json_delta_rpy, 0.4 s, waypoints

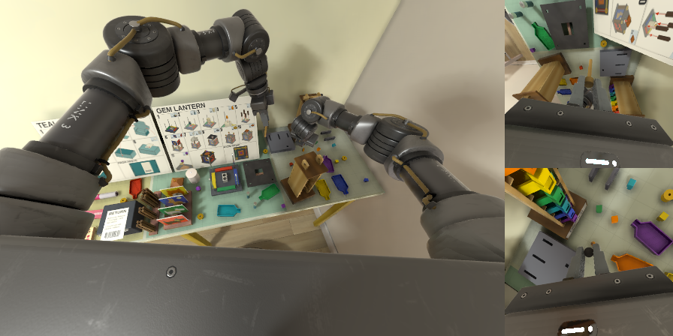R 677 -219 86, 42 -28 -86, -56 -83 0, 17. L 623 -21 260, -2 -26 -96, 100 -7 0, 17. Base. Camera 125 7 709, 53 2 -85, 5 -100 0

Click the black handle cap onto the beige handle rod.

{"right": {"position": {"x": -1.3, "y": -2.5, "z": 0.7}, "rotation": {"roll": 0.1, "pitch": -0.2, "yaw": 0.0}, "grip": 0.00}, "left": {"position": {"x": -2.5, "y": -2.3, "z": 0.8}, "rotation": {"roll": 0.1, "pitch": -0.2, "yaw": 0.0}, "grip": 0.00}, "base": {"forward": -79.6, "left": -5.7, "turn_left": 8.6}}
